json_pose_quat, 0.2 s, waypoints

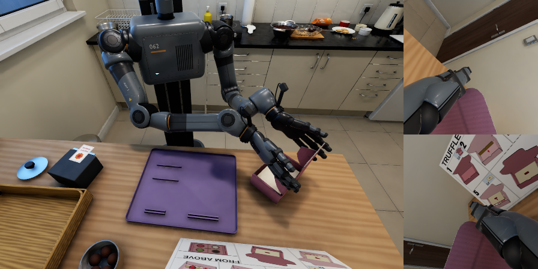R 643 267 1061, 30 95 3, 86 -26 -44, 29, tips 58 103 74, 33 143 96, 6 153 102, -22 146 95. L 632 297 1060, 93 -36 3, -33 -83 45, 28, tips 57 -103 74, 33 -142 96, 6 -153 101, -22 -146 96. Camera 884 -88 1481, -66 18 -73, 27 96 -1
{"right": {"position": [0.643, 0.267, 1.061], "rotation": [0.544, -0.639, -0.275, -0.469], "gripper": 0.029, "thumb": [0.058, 0.103, 0.074], "index": [0.033, 0.143, 0.096], "middle": [0.006, 0.153, 0.102], "ring": [-0.022, 0.146, 0.095]}, "left": {"position": [0.632, 0.297, 1.060], "rotation": [0.290, 0.694, 0.036, 0.658], "gripper": 0.028, "thumb": [0.057, -0.103, 0.074], "index": [0.033, -0.142, 0.096], "middle": [0.006, -0.153, 0.101], "ring": [-0.022, -0.146, 0.096]}}

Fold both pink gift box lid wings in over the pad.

{"right": {"position": [0.637, 0.265, 1.055], "rotation": [0.550, -0.637, -0.273, -0.466], "thumb": [0.059, 0.103, 0.074], "ring": [-0.022, 0.142, 0.099]}, "left": {"position": [0.627, 0.293, 1.053], "rotation": [0.294, 0.691, 0.039, 0.659], "index": [0.034, -0.142, 0.096], "middle": [0.006, -0.153, 0.102], "ring": [-0.021, -0.141, 0.100]}}
